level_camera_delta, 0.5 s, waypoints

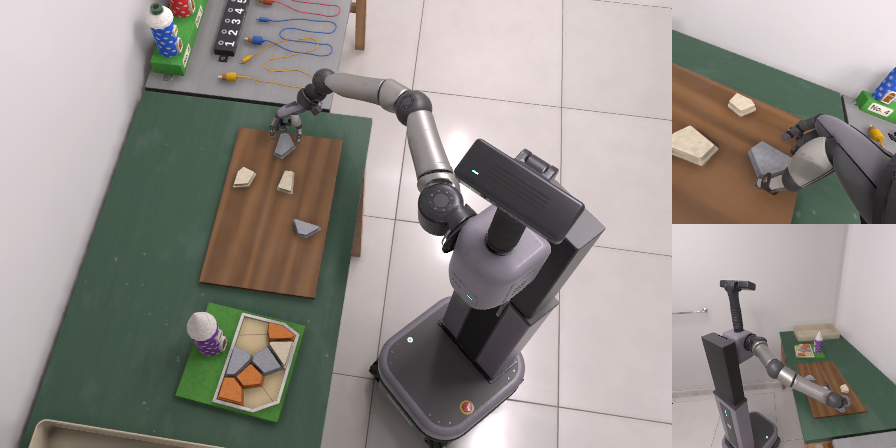R -162 1646 1106, -10 84 -53, -98 0 19, 38, tips 12 4 105, 13 74 105, 5 37 62, -8 34 55. Base. Camera 2614, -1 89 45, 100 1 0

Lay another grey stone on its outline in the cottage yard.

R499508499500500500501t500500500i500500500m500500500r500500500 B500500500
